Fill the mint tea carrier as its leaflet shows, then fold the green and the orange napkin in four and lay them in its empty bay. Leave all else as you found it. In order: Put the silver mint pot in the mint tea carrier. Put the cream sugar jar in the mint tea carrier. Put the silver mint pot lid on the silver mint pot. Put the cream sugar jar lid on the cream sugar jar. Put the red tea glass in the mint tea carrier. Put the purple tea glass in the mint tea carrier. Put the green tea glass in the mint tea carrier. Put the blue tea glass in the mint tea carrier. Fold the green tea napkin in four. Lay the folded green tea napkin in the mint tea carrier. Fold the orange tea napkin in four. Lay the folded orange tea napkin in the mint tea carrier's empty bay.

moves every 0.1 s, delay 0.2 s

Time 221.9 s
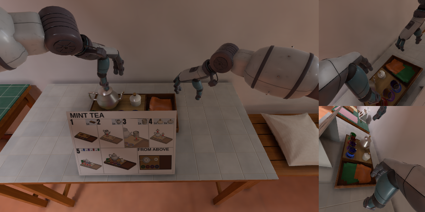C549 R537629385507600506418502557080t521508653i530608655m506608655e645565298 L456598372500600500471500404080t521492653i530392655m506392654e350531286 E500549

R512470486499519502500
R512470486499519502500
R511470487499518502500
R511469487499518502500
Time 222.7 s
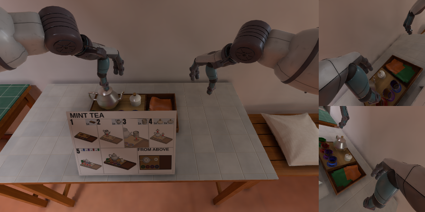C549 R546604373501600501459500591080t521508653i530608655m506608655e655556287 L456598372500600500471500404080t521492653i530392655m506392654e350531286 E500549

R504490495499507500500
R502495498
R500498500
R500500500
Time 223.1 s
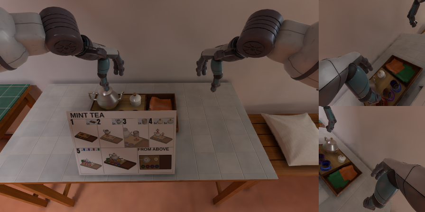C549 R548598371500600500470500595080t521508653i530608655m506608655e656554286 L456598372500600500471500404080t521492653i530392655m506392654e350531287 E500549

R500500500500500500500
hold
R500500500
hold
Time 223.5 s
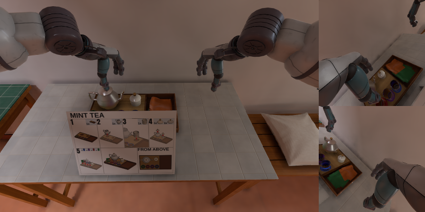C549 R548598370500600500470500595080t521508653i530608655m506608655e656554286 L456598372500600500471500404080t521492653i530392655m506392654e350531287 E500549

hold
hold
hold
hold
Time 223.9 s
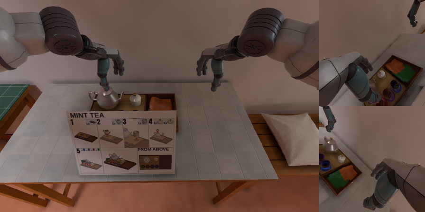C549 R548598370500600500470500595080t521508653i530608655m506608655e656554286 L456598372500600500471500404080t521492653i530392655m506392654e350531286 E500549

hold
hold
hold
hold
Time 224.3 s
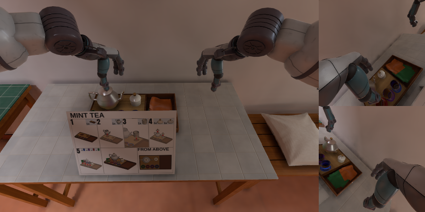C549 R548598371500600500470500595080t521508653i530608655m506608655e656554286 L456598372500600500471500404080t521492653i530392655m506392654e350531287 E500549

done
